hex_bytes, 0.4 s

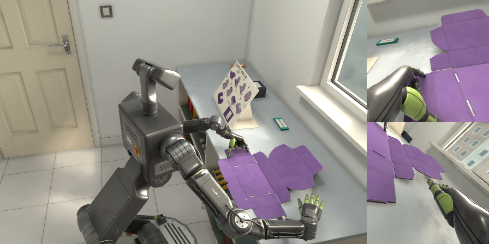R 558 1151 935, 28 90 33, 34 -42 84, 28, tips 55 104 75, 27 140 101, 4 153 102, -18 145 97, -40 123 85. L 314 1132 1353, 18 89 -42, -91 -1 -41, 73, tips 15 13 123, 15 -107 123, 6 -44 74, -10 -40 66, -21 -39 59. Base. Camera 1905, 1 56 83, 100 -1 0

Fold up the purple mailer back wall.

8F49FEA498957DB7DDB5D8008008008008008008008008008008008008008008007FC7FA80280080080067B8008008007FF81F7FF800800800800800800800800800800800800
